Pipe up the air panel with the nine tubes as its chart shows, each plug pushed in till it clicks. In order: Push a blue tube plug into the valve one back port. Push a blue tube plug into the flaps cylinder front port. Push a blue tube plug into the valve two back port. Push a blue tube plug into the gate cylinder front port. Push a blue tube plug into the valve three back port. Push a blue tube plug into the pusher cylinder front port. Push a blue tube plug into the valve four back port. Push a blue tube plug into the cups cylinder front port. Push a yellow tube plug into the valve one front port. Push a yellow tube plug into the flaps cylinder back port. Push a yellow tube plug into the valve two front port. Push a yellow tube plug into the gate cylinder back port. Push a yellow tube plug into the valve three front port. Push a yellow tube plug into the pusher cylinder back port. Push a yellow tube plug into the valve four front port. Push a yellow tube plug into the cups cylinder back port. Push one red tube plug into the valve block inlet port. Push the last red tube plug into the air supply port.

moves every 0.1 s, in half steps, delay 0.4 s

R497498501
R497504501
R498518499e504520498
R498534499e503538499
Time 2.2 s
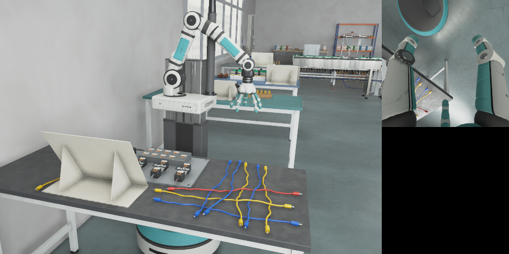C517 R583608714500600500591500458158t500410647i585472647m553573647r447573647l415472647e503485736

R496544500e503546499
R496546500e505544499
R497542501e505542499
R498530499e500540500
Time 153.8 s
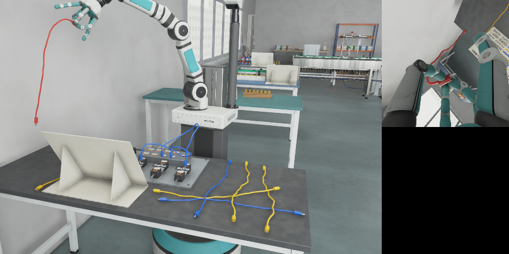C517 R363496630438566458570522432011t500486632i589471645m508511632r492511632l403469642e479501700

R437524489499500513500
R443524487497500512500
R445524487498500511500
R448524486498500511500
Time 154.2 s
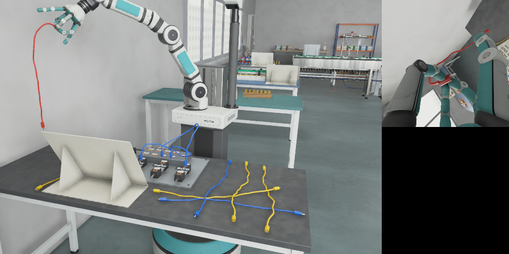C517 R343501629432561459567531433011t500486632i589471645m508511632r492511632l403469642e467507696

R449524484498498511500
R451522485498498511500t500514490i499500501m501487493r503483485
R451524485498500511500
R452522486499500509500
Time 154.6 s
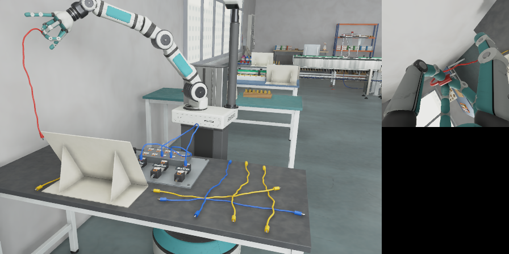C517 R331506626428555459565535433011t500486632i589471645m508511632r492511632l403469642e461512693

R459520487499500509500
R476510493
hold
R503494502
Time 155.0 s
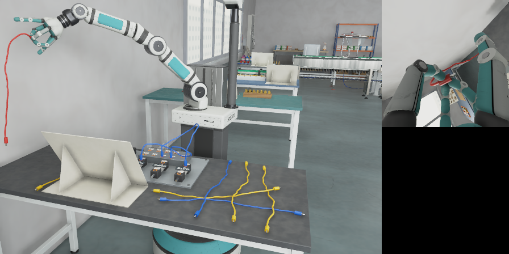C517 R318513622424549458563540433011t500486632i589471645m508511632r492511632l403469642e449523688

hold
hold
hold
hold
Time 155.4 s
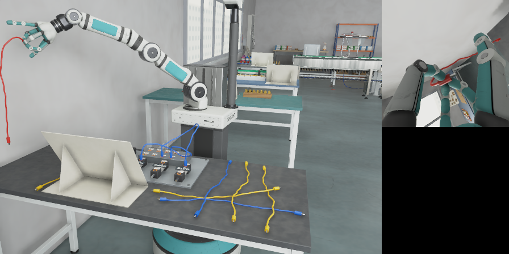C517 R313515620423547458562542433011t500486632i589471645m508511632r492511632l403469642e446527687

R506496501
R509496501
R510496499
hold
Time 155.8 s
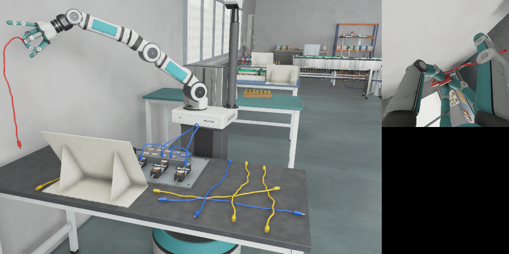C517 R313515620423547458562542433011t500486632i589471645m508511632r492511632l403469642e446527687

hold
hold
hold
hold
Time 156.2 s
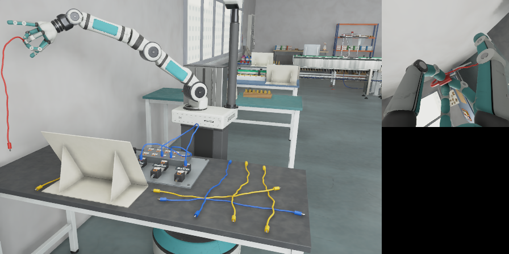C517 R314515620422547458562542433011t500486632i589471645m509511632r492511632l403469642e447526687

hold
hold
hold
hold
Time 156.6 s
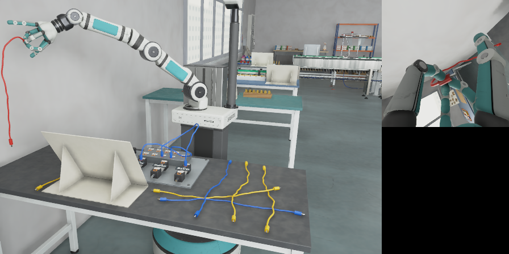C517 R314515620423547458562542433011t500486632i589471645m508511632r492511632l403469642e447526687

Rm501488494r502483485
hold
hold
hold
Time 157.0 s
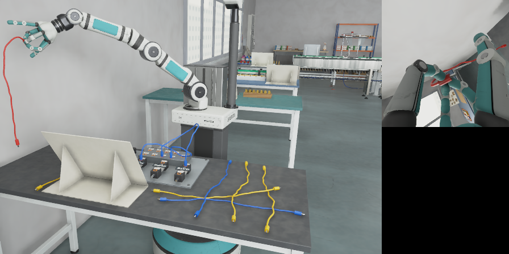C517 R314515620423547458562542433011t500486632i589471645m508511632r492511632l403469642e447526687

hold
hold
hold
hold
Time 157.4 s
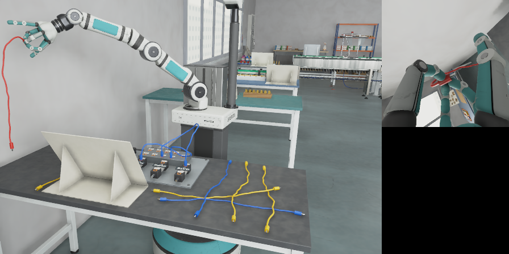C517 R314515620423547458562542433011t500486632i589471645m509511633r492511632l403469642e447526687

hold
hold
hold
hold
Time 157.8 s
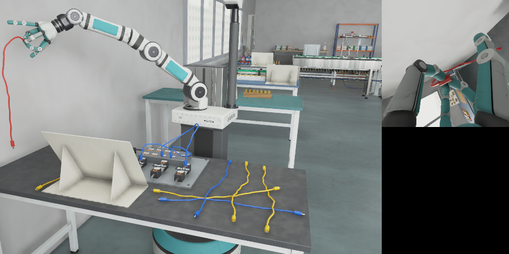C517 R314515620423547458562542433011t500486632i589471645m509511633r492511632l403469642e447526687

hold
hold
hold
hold
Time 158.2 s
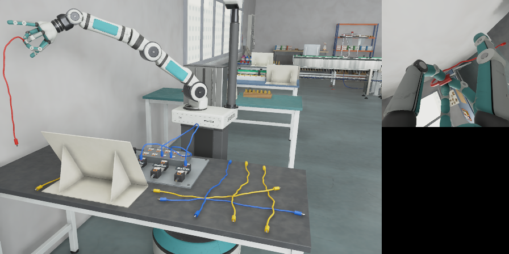C517 R314515620423547458562542433011t500486632i589471645m509511633r492511632l403469642e447526687

hold
hold
hold
hold
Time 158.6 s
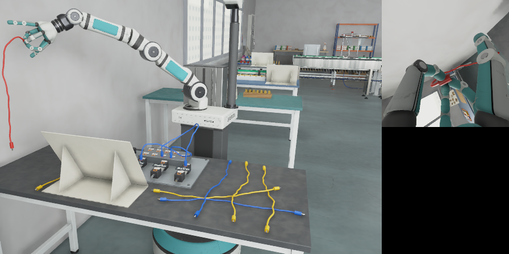C517 R314515620423547458562542433011t500486632i589471645m509511633r492511632l403469642e447526687

hold
hold
hold
hold
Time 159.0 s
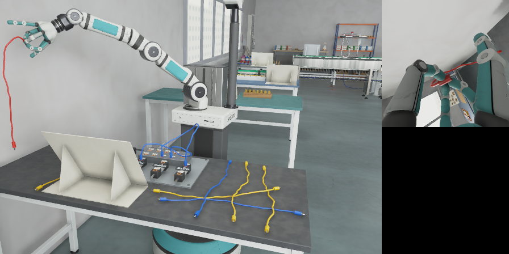C517 R314515620423547458562542433011t500486632i589471645m509511633r492511632l403469642e447526687

hold
hold
hold
hold
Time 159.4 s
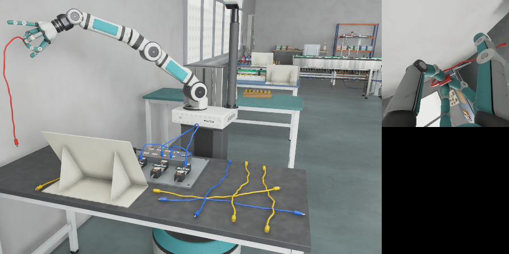C517 R314515620423547458562542433011t500486632i589471645m509511633r492511632l403469642e447526687

hold
hold
hold
hold
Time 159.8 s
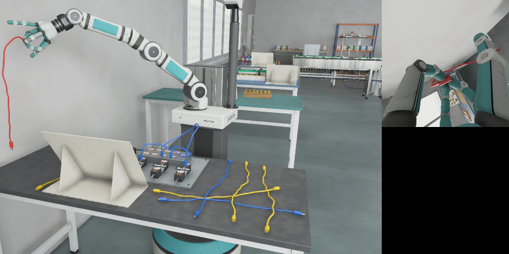C517 R314515620423547458562542433011t500486632i589471645m509511633r492511632l403469642e447526687

hold
hold
hold
hold
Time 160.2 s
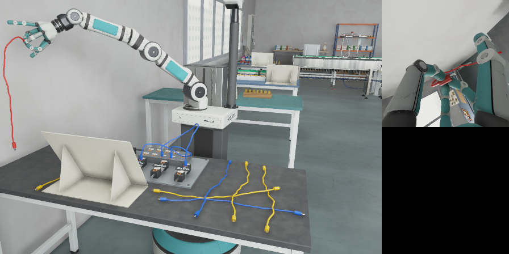C517 R314515620423547458562542433011t500486632i589471645m509511633r492511632l403469642e447526687

hold
hold
hold
hold
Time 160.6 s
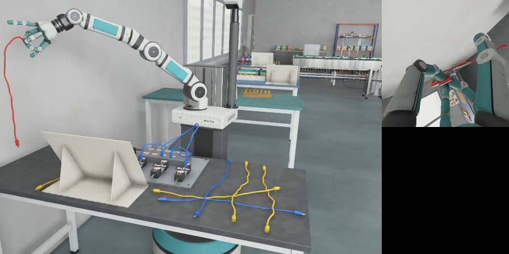C517 R314515620423547458562542433011t500486632i589471645m509511633r492511632l403469642e447526687

hold
hold
hold
hold
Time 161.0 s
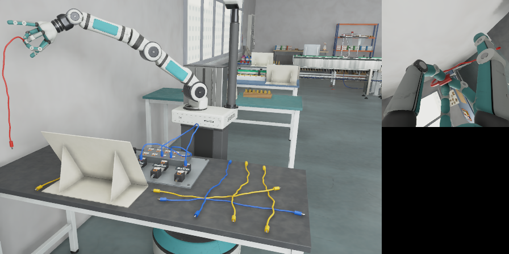C517 R314515620423547458562542433011t500486632i589471645m509511633r492511632l403469642e447526687

hold
hold
R508520510501500498500
R513544514503500495500
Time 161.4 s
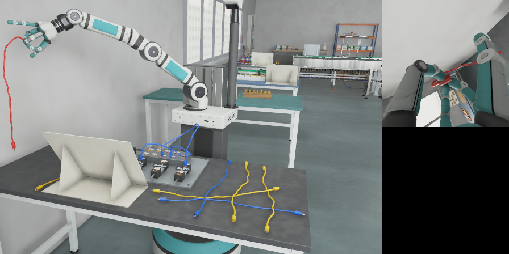C517 R314515620423547458562542433011t500486632i589471645m509511633r492511632l403469642e447526687

R515554518503500495500
R515558518503500495500
R515558518506500494500
R515558518507500492500
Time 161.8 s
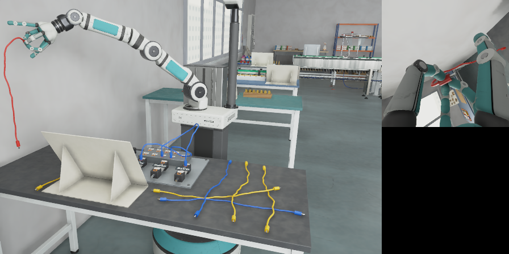C517 R315518621423548458562541434011t500486632i589471645m509511633r492511632l403469642e451521689

R515564522508500491500m501489494r502482484
R513568529510500487500
R516574537515498483500
R514578543517498480500
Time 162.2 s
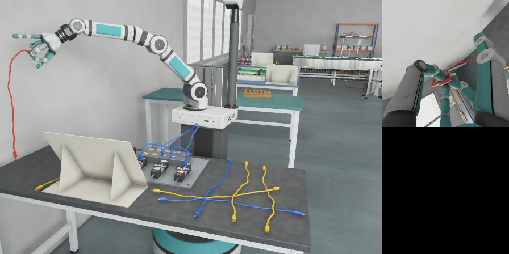C517 R317532624425553460564541435011t500486632i589471645m509511633r492511632l403469642e456516692

R514578548520498477500
R514580548521496475500
R513582549521496475500
R515582550519496476500
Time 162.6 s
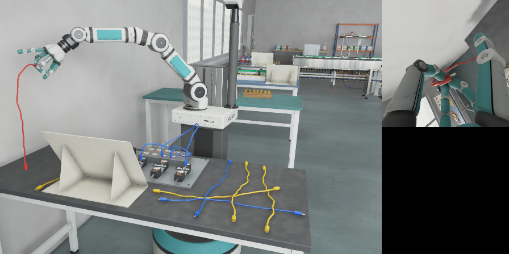C517 R320548631432564465569540439011t500486632i589471645m508511633r492511632l403469642e456515694

R516582551519494476500
R516582556518494478500
R518584557515496479500
R520584558515496479500
